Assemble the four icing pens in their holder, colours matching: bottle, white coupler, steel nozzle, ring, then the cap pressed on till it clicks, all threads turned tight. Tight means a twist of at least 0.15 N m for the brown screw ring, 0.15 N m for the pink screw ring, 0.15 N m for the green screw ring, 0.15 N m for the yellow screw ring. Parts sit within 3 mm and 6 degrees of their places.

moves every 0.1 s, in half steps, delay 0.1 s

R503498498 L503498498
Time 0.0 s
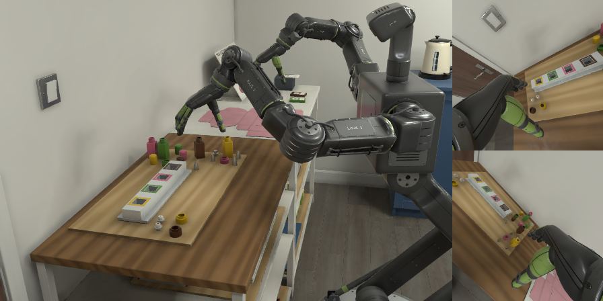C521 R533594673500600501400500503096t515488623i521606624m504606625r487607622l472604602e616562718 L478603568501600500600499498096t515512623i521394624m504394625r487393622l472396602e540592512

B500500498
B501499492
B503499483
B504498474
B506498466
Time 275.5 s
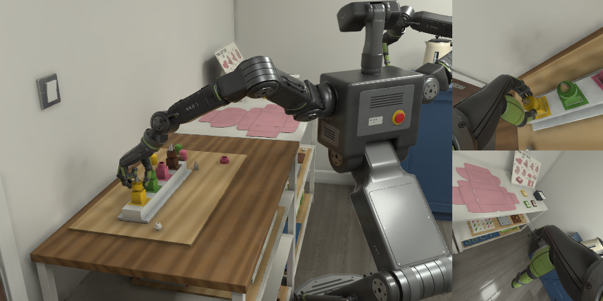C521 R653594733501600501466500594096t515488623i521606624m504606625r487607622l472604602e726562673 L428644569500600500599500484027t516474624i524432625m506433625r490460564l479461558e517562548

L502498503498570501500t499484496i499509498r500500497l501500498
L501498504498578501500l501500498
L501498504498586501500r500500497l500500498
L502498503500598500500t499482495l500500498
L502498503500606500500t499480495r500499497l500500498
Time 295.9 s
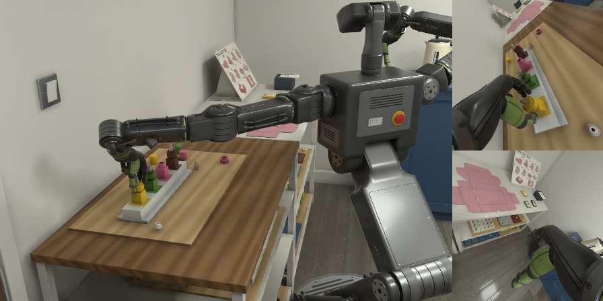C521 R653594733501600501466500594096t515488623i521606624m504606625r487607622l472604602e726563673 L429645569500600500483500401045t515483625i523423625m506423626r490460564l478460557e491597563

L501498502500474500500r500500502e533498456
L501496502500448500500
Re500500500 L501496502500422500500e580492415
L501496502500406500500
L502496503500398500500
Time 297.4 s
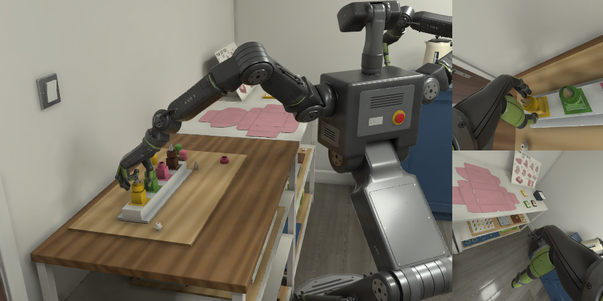C521 R653594733501600501466500594096t515488623i521606624m504606625r487607622l472604602e726562673 L428645569501600500600499509044t515483625i523424625m507424626r490460566l479460559e513553559

L500500500500484500500
hold
hold
hold
hold
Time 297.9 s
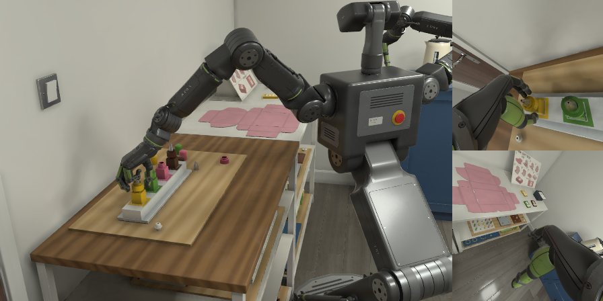C521 R653594733501600501466500594096t515488623i521606624m504606625r487607622l472604602e726562673 L428645569500600501597500526044t515483625i523424625m507424626r490460566l479460559e508547569

L502496503
hold
hold
hold
L501496502498502501500t500490500i500509500m500510500
L499496503498506501500t500488500i500512500m500513500
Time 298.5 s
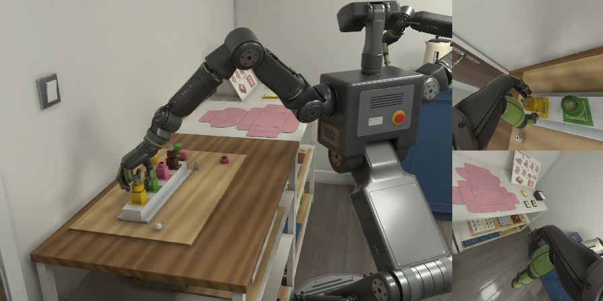C521 R653594733501600501466500594096t515488623i521606624m504606625r487607622l472604602e726562673 L428645569500600501597500526044t515483625i523424625m507424626r490460566l479460559e509547569

L501498504500508500500t500488500i500511500
L501498504500510500500t500494498i500501499m499502498r500500499
L502498503500520500500t501483495i499504498m499505497r500500497l500500498
L499498503500532500500t502473490i499510496m499510494
L499498503500540500500t502475492i499512497r500500497l501500497
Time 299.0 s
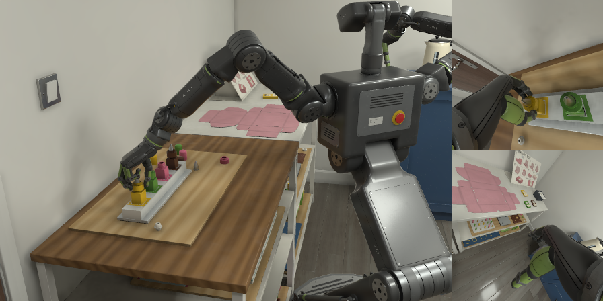C521 R653594733501600501466500594096t515488623i521606624m504606625r487607622l472604602e726562673 L428645569500600500599500516028t516475624i524431625m506432625r490460565l479460559e511549564

L501498502500544500500t500475492i499515496m500513495r500500497
L502498503501542502500i498515496l501499498
L502498506501534502500t496476492r500500497l500500498
L503498508498520501500t493476491m501511496l500500498
Lm501510497r500499497l500500498
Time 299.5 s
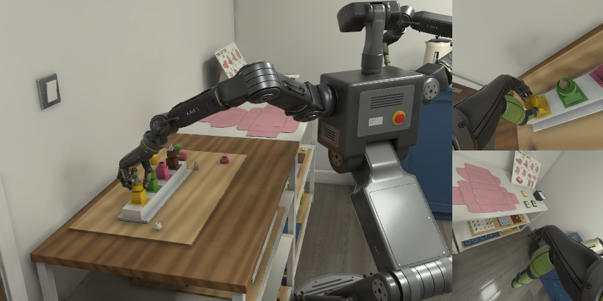C521 R653594732501600501466500594096t515488623i521606624m504606625r487607622l472604602e726562673 L428645568500600501598500482025t522473624i523431625m505434624r490460561l479460555e518566545

L503496508499504498500t491476492r500499497l500499498
Lt490476492l500499498
hold
Lt492482494i499511497m501507497r500499499
Lt497494498i500504499m500503499r500499500
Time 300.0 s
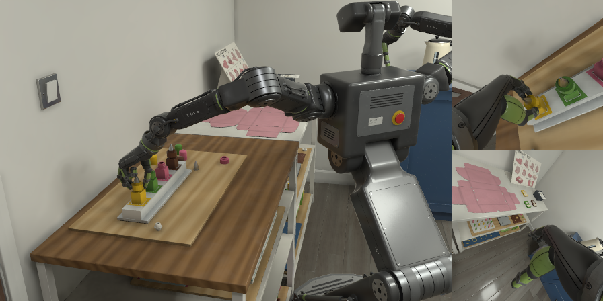C521 R653594733501600501466500594096t515488623i521606624m504606625r487607622l472604602e726562673 L428645568500600500598500479025t522473624i523431625m505435625r490459557l478459552e518568544

L503496508t500501500i500499500m500499500r500500501l500500501
L503494508t500503500i500497500m500497500
L502488506t499505500i500495500m500494500
L501472504t495509500i500491500m501490500r500500502l500500502
L503452501500502500500t494507500i500495500m501491500l500500503
L509436492500510500500i500499500m501495500r500501506l501502505
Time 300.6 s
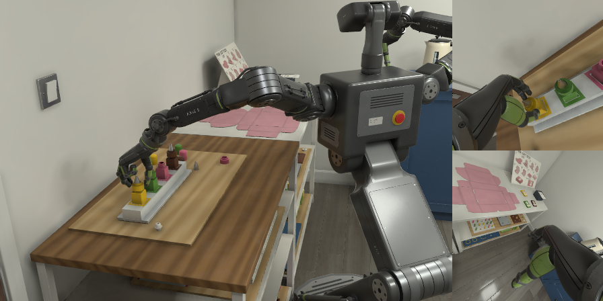C521 R653594733501600501466500594096t515488623i521606624m504606625r487607622l472604602e726562673 L428642569500600501598500478037t522479624i523425625m505428625r491459558l478459553e519567544

L516434477500522500500t497501500
L531460453498544501500t498500500r500501504l501501503
L547494434498564501500l500500502
L550526428500576500500r499500502
L548548432500584500500
